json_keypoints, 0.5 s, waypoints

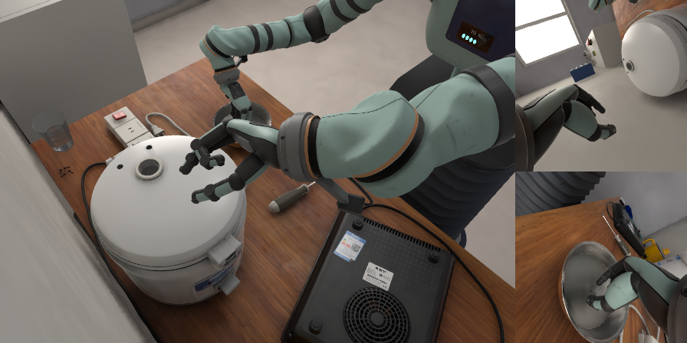R 405 -387 26, 14 -1 -99, 10 100 0, 12, tips 13 22 104, 14 56 104, 5 37 59. L 723 -47 427, 85 -25 -47, 28 96 0, 15, tips 13 -20 104, 13 -59 105, 5 -37 62. Camera 834 185 778, -39 -45 -80, -76 65 1
{"right": {"points": [388.2, -385.5, 145.1, 403.1, -402.7, 26.1, 406.2, -371.0, 26.2], "thumb": [13.2, 21.8, 103.8], "index": [13.5, 56.1, 104.4], "middle": [5.2, 36.5, 58.6]}, "left": {"points": [621.6, -17.1, 482.9, 728.3, -30.0, 426.7, 718.4, -63.9, 426.7], "thumb": [12.8, -19.9, 104.4], "index": [12.6, -59.0, 105.0], "middle": [5.0, -36.8, 62.5]}}

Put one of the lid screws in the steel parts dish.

{"right": {"points": [388.2, -385.5, 152.8, 403.0, -405.0, 33.9, 406.5, -369.0, 34.0], "thumb": [12.3, 19.6, 104.8], "index": [12.5, 59.1, 105.4], "middle": [5.2, 36.5, 62.2]}, "left": {"points": [621.6, -17.0, 482.9, 728.3, -30.0, 426.7, 718.4, -63.7, 426.7], "thumb": [13.0, -19.9, 104.4], "index": [12.4, -59.2, 105.0], "middle": [5.0, -36.7, 62.8]}}
